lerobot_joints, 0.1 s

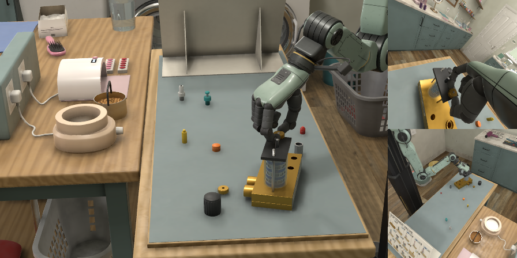R joints -36 3 118 -16 -86 22, 503 258 141, 3 0 -100, 98 17 3, 4, tips 10 38 129, 35 69 130, 8 54 90, -14 50 79. Torso joints 793. Base. Camera 1059 1447 808, -26 -86 -44, -95 31 -3
{"j1.pos": -36.1, "j2.pos": 3.1, "j3.pos": 118.2, "j4.pos": -16.2, "j5.pos": -86.1, "j6.pos": 21.9, "grip.pos": 3, "thumb_x.pos": 10.4, "thumb_y.pos": 38.1, "thumb_z.pos": 129.0, "index_x.pos": 34.9, "index_y.pos": 68.6, "index_z.pos": 130.1, "middle_x.pos": 7.8, "middle_y.pos": 53.8, "middle_z.pos": 89.5, "ring_x.pos": -13.5, "ring_y.pos": 49.7, "ring_z.pos": 79.5, "t1.pos": 792.6, "forward.pos": 0.0, "left.pos": 0.0, "turn_left.pos": 0.0}

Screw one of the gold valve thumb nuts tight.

{"j1.pos": -36.2, "j2.pos": 3.2, "j3.pos": 118.0, "j4.pos": -16.3, "j5.pos": -86.0, "j6.pos": 21.9, "grip.pos": 0, "thumb_x.pos": 15.7, "thumb_y.pos": 43.4, "thumb_z.pos": 127.7, "index_x.pos": 31.5, "index_y.pos": 64.4, "index_z.pos": 127.8, "middle_x.pos": 7.8, "middle_y.pos": 53.8, "middle_z.pos": 88.8, "ring_x.pos": -13.5, "ring_y.pos": 49.7, "ring_z.pos": 78.7, "t1.pos": 792.6, "forward.pos": -0.1, "left.pos": 0.0, "turn_left.pos": 0.0}
